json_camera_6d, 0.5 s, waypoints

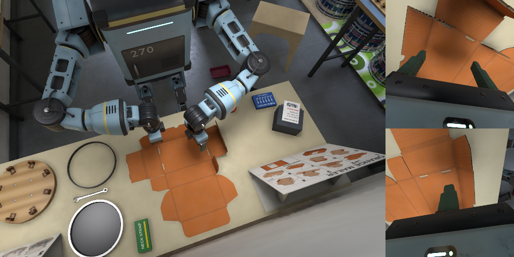R -156 47 991, 3 46 89, -30 -84 44, 0. L 14 47 998, 1 42 91, 51 78 -36, 100. Base. Camera 1873, -1 -41 -91
{"right": {"position": [-0.156, 0.047, 0.991], "rotation": [-0.952, 0.282, -0.118, -0.304, -0.843, 0.443], "gripper": 0.000}, "left": {"position": [0.014, 0.047, 0.998], "rotation": [0.859, -0.470, 0.204, 0.512, 0.779, -0.361], "gripper": 0.100}, "base": [0.000, 0.000, 0.000]}

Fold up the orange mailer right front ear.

{"right": {"position": [-0.226, 0.005, 1.044], "rotation": [-0.953, 0.280, -0.119, -0.300, -0.797, 0.524], "gripper": 0.000}, "left": {"position": [-0.005, 0.085, 1.069], "rotation": [0.951, -0.284, 0.119, 0.308, 0.865, -0.397], "gripper": 0.100}, "base": [0.000, 0.000, 0.000]}
